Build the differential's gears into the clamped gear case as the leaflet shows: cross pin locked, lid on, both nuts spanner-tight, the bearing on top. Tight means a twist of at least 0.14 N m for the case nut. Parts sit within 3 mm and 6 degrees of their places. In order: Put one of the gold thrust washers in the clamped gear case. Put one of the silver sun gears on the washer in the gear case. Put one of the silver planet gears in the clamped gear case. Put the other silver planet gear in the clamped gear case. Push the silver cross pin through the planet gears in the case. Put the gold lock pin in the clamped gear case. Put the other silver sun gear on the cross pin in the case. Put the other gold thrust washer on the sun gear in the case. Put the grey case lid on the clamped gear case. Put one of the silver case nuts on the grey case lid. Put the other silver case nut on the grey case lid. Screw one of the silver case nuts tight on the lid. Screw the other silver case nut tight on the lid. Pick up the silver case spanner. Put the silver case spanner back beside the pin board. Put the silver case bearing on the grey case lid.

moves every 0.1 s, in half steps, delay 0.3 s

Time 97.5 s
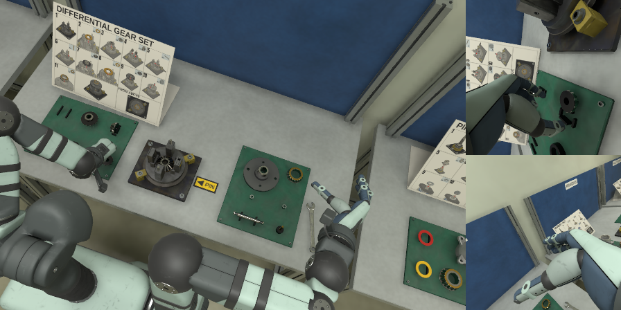C564 R573666317483535592598500518080t513490603i518589604m503590605r489590602e495653273 L430781379462588528440500420032t513491605i512430605m505463562r492466555e410677346

L506514494521500527500e597560482
L504514494518500522500e573556486
L503514497513500515500e548548492
L499518498507500508500
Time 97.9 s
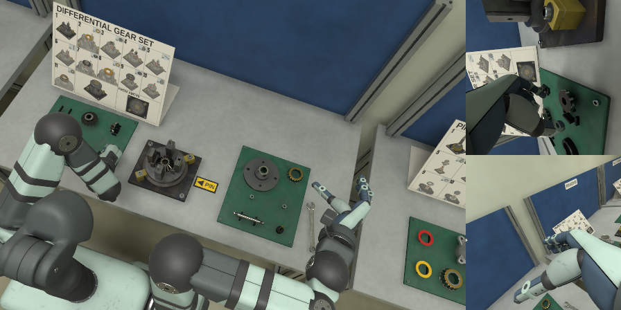C564 R573667317483535592598500518080t513490603i518589604m503590605r489590602e495653273 L431783378443571541441499420032t513491605i512430605m505463562r492466555e436687342

L497522499
L497522499e508528510
L497520499e501528515
L497512499e497518511
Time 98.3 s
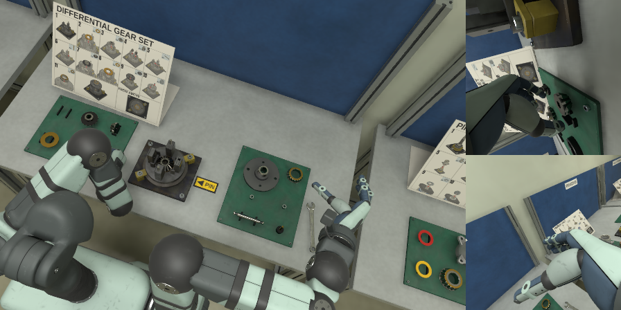C564 R573666317483535592598500518080t513490603i518589604m503590605r489590602e495653273 L432786378437562547441500420032t513491605i512430605m505463562r492466555e444695341

hold
hold
hold
hold
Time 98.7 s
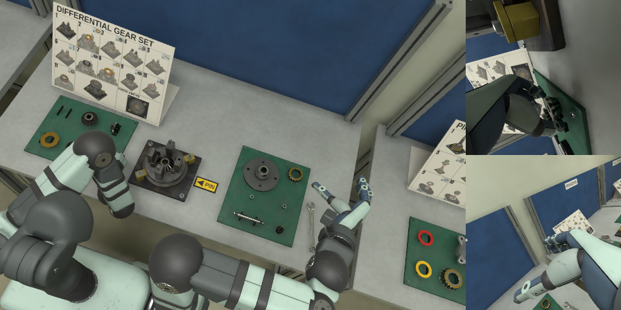C564 R573666317483535592598500518080t513490603i518589604m503590605r489590602e495653273 L432790378437562547441500420032t513491605i512430605m505463562r492466555e444699343

hold
L494500502
hold
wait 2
Lt500497500i500502500
